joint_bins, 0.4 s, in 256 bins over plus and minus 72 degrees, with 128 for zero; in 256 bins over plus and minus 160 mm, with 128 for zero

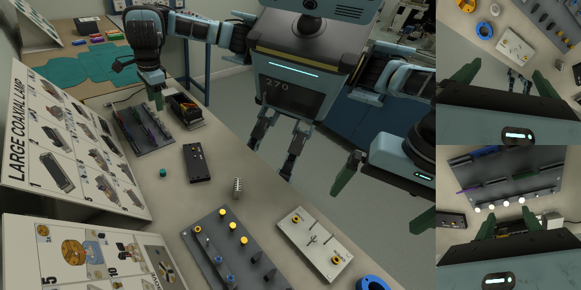R joints 140 61 -96 105 -79 97 -114, 496 -342 944, 0 0 -100, -39 -92 0, 57. L joints 144 32 -92 64 102 -106 33, 618 273 1049, 0 0 -100, 0 -100 0, 110. Torso joints 324. Base. Camera 912 133 1349, -63 -34 -70, -52 85 6

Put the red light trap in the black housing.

126 121 123 92 124 125 98 131 128 128 128 128 128 128 128 255 127 128 128 128
